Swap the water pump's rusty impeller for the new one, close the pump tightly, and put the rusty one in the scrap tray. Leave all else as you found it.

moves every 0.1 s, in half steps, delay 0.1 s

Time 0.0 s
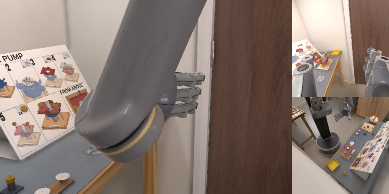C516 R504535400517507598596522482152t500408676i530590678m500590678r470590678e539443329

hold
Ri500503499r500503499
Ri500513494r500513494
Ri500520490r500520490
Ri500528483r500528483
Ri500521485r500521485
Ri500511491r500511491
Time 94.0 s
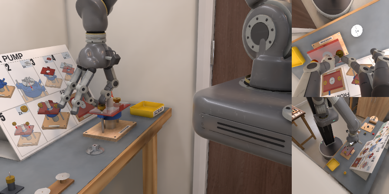C516 R463564468498600501425499434002t500486672i530597675m500512676r470608670e536430443

Ri500498501r500496502
Rr500494504
Rm500477488r500494503
R518506489t500503498i500507497m500484492r500501499
R518502489t500493502i500517491m500501499r500512492
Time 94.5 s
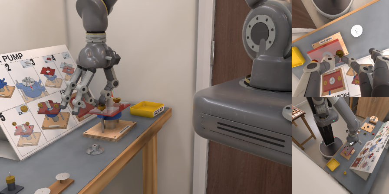C516 R463564468498600501425499434002t500486672i530594677m500512676r470601674e537430443

R518496489t500485504i500522486m500514502r500520486
R518490487t500484504i500518488m500517502r500518487
R507486495500506498500i500515489m500516503r500512490
R498484502500518498500i500510492m500507501r500506495
R498486502498536500500
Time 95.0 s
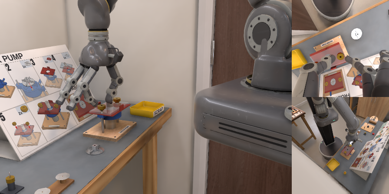C516 R466562466499600500424500435031t500472675i530619661m500527678r470622659e538429441

R500488500498554500500i500502498m500499500
R500492500500572500500
R500494500500586500500
R500496500500590500500
R500496502500592500500
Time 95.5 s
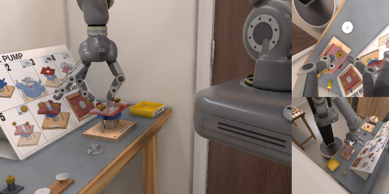C516 R465559466500600500401500487035t500470676i530624657m500528678r470625657e536427436

R500496500500592500500
R502496500500592500500e494496487
R502496500500592500500
R502496502500592500500
R500498500500586500500
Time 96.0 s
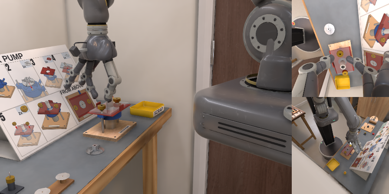C516 R466558467500600500428500569035t500470676i530625657m500528678r470625657e534426431

R500502498500578500500
R502506500500560500500
R502510500500540500500
R500510500500522500500
R500508500
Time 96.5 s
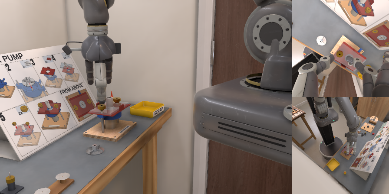C516 R466559467500600500486500599035t500470676i530625657m500528678r470625657e530426428

R500504500
R500502500
hold
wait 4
R500502500t500501500m500498500
R500504500t500505499i500497503m500492498r500497503
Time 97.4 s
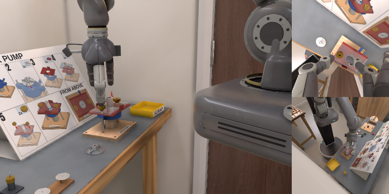C516 R466560467500600500487500599035t500470676i530625657m500528678r470625657e530426428

R500510500t500502499i500500501m500497499r500500501
R500512500t500506499i500496503m500492498r500496503
R500514500t500499500i500501499m500503501r500501499
R500514500t500498501i500503497r500503497
R500514500i500503497r500503497
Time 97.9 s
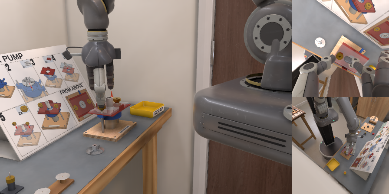C516 R466563467500600500487500599024t500474675i530620661m500521676r470620661e529427429

R500512500i500505496r500505496
R500508500
R500506500
Ri500503497r500503497
hold
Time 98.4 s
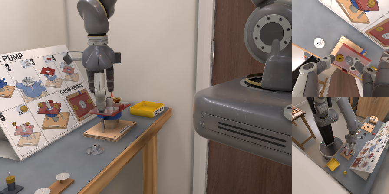C516 R466566467500600500487500599031t500471676i530624658m500526678r470624658e527428430

hold
Rt500505500i500502498m500496500r500502498
hold
Rt500505500m500496500
R500500500500498500500t500499500m500496501
R500500502500494500500t500499500m500496501
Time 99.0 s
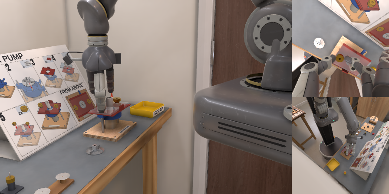C516 R466566466500600500487500599024t500474676i530622660m500522678r470622660e527428430

R500500502500484500500m500495500
R500498500500448500500m500494500
R500498498500410500500t500506498m500493497
R500498498500394500500t500514495i500499500m500481492r500499500
R500498498498390500500t500521492i500496504m500471485r500495504
